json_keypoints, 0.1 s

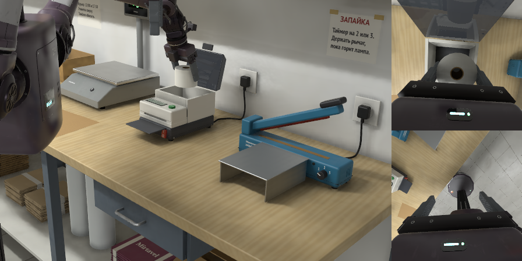R 373 54 1344, 0 0 -100, 0 -100 0, 110. L 438 626 1078, 24 24 -94, 71 -71 1, 78. Camera 454 -1092 1530, 1 93 -36, 100 0 2
{"right": {"points": [373.0, 53.9, 1463.7, 372.8, 118.6, 1343.6, 372.8, -11.4, 1343.9]}, "left": {"points": [408.5, 597.8, 1190.8, 472.5, 591.5, 1078.3, 403.1, 661.0, 1077.7]}}

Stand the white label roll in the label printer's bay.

{"right": {"points": [372.5, 53.3, 1463.9, 372.4, 118.2, 1343.9, 372.5, -11.8, 1344.0]}, "left": {"points": [404.5, 617.2, 1191.3, 464.9, 615.2, 1078.6, 402.2, 677.4, 1078.5]}}
